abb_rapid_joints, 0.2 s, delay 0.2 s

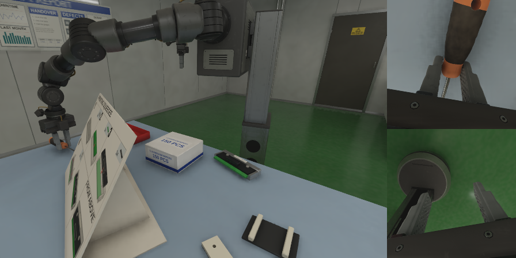R joints 124 37 -111 138 -71 18 -11, 384 -235 311, 0 0 -100, 34 -94 0, 62. L joints 82 33 -123 47 -56 19 104, 613 456 31, 0 0 -100, -15 -99 0, 26. Torso joints 802. Base. Camera -154 951 392, 33 -87 -36, -93 -36 0
T_ROB_R: MoveAbsJ [124.0,36.8,-110.6,137.8,-70.6,18.4,-10.8], vmax, fine, tool0;
T_ROB_R: g_MoveTo 61.9;
T_ROB_L: MoveAbsJ [81.9,32.6,-123.0,47.2,-56.3,18.9,103.9], vmax, fine, tool0;
T_ROB_L: g_MoveTo 26.4;
Set_torso [801.7];
Set_base [0.0,0.0,0.0];

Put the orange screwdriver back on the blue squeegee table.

T_ROB_L: MoveAbsJ [80.0,31.5,-123.1,44.6,-55.1,19.4,103.4], vmax, fine, tool0;
T_ROB_L: g_MoveTo 0.4;
